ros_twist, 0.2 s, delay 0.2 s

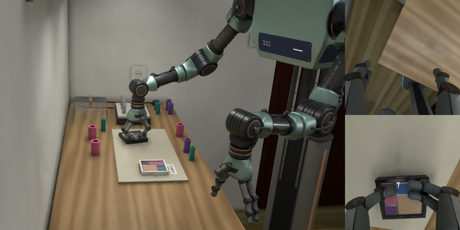R 387 -514 25, 1 0 -100, 99 -16 1, 18, tips 0 -18 128, 12 17 130, -12 17 130. L 543 238 144, 0 0 -100, 0 -100 0, 126, tips 0 75 145, 12 -74 147, -12 -74 147. Base. Camera 1273 877 717, -58 -75 -33, -80 59 7

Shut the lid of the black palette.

right_twist: {linear: {x: -0.032, y: 0.040, z: 0.182}, angular: {x: 0.00, y: 0.00, z: 0.00}}
right_gripper: {position: 0.077}
right_thumb: {thumb_x: 0.000, thumb_y: 0.040, thumb_z: -0.004}
right_index: {index_x: 0.000, index_y: -0.016, index_z: 0.006}
right_middle: {middle_x: 0.000, middle_y: -0.022, middle_z: 0.007}
left_twist: {linear: {x: -0.002, y: -0.001, z: 0.001}, angular: {x: 0.00, y: 0.00, z: 0.00}}
left_gripper: {position: 0.126}
left_thumb: {thumb_x: 0.000, thumb_y: 0.000, thumb_z: 0.000}
left_index: {index_x: 0.000, index_y: 0.000, index_z: 0.000}
left_middle: {middle_x: 0.000, middle_y: 0.000, middle_z: 0.000}
cmd_vel: {linear: {x: 0.000, y: 0.000}, angular: {z: 0.00}}
